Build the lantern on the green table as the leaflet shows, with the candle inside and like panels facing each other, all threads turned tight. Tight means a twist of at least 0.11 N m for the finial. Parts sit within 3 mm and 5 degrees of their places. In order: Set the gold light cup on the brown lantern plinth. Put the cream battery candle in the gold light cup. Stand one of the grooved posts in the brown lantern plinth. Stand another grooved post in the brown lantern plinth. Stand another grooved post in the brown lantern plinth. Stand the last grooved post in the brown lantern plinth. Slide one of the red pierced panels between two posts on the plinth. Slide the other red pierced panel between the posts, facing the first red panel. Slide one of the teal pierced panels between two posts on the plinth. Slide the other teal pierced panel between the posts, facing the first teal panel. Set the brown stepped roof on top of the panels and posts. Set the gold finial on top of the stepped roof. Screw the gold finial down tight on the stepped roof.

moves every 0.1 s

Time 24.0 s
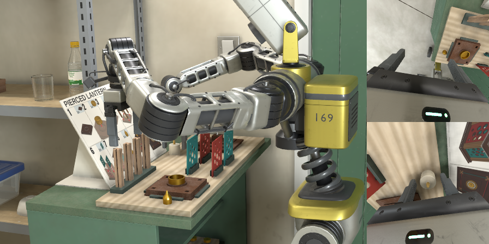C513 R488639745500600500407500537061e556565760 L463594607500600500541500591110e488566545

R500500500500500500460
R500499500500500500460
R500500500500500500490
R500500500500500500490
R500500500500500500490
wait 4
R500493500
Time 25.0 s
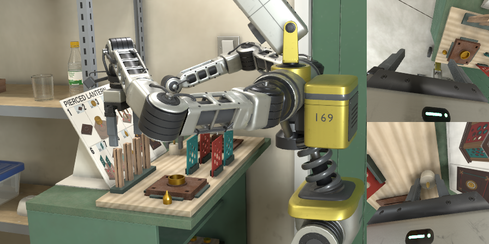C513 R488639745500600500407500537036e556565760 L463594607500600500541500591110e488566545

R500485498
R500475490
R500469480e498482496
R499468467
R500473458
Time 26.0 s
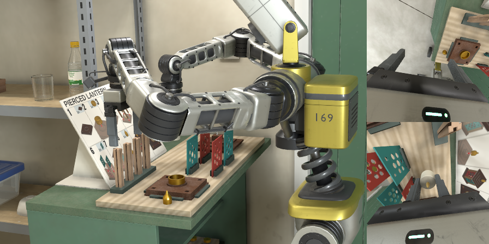C513 R489617709500600500407500537036e547551751 L463594607500600500541500591110e488566545

R500491447e477489477
R500492447e477490475
R499493447
R499496447
R499498446
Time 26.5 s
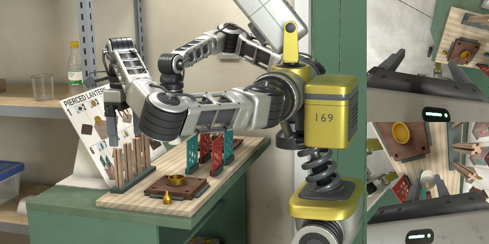C513 R490613681500600500407500537036e535546736 L463594607500600500541500591110e488566545

R499502447
R499507450
R500514456
R500519464
R500524476
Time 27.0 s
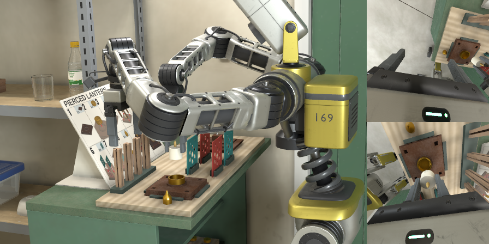C513 R491618656500600500407500537036e525548718 L463594607500600500541500591110e488566545

R499525485
R500521493
R500514498
R500507500
hold
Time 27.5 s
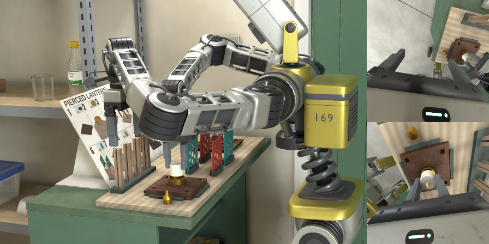C513 R491628652500600500407500537036e522553714 L463594607500600500541500591110e488566545

R500500500
hold
hold
R499500501
R499502502
R499504502
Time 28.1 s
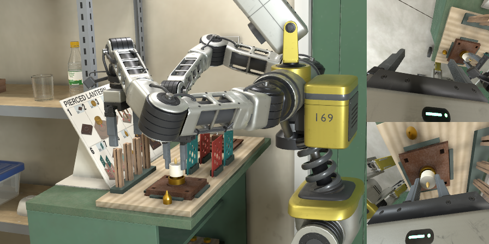C513 R491628652500600500407500537036e522553715 L463594607500600500541500591110e488566545

R500505500
R500505500
R500505500
R500505500
R501505500
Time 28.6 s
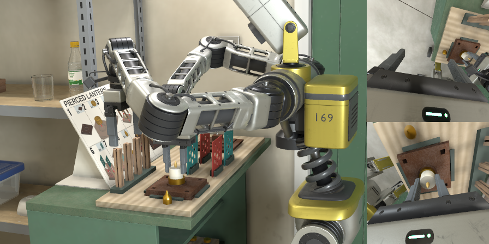C513 R491631653500600500407500537036e521554714 L463594607500600500541500591110e488566545

R500505500
R500505500
R500505500
R500504500
hold
